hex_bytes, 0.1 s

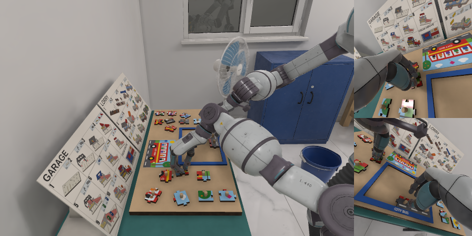R 151 572 846, -5 100 2, -99 -5 16, 18, tips 22 39 153, 34 77 155, 9 77 154. L 2 601 652, -3 100 -1, 94 4 35, 1, tips 21 -47 153, 33 -70 154, 9 -66 155. Base. Camera 1451, -2 50 87, 100 3 0

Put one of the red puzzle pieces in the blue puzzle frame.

76C91880680A8017F2D9A800800800800800800800800800800800800800800800FFF800800800800800800800800800800800800
